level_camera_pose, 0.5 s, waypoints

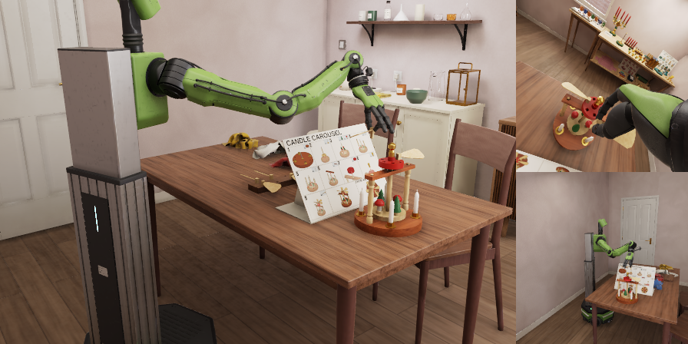R 367 356 1618, -2 99 10, 50 10 -86, 54, tips 20 38 125, 23 60 124, 4 153 102, -18 144 98. Base. Camera 672, -1 30 95, 100 2 0
R592589655498599510550510414054t500500500i500500500m500500500r500500500 B500500500

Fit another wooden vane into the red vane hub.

R595596636500599510528510404039t500514495i499489496
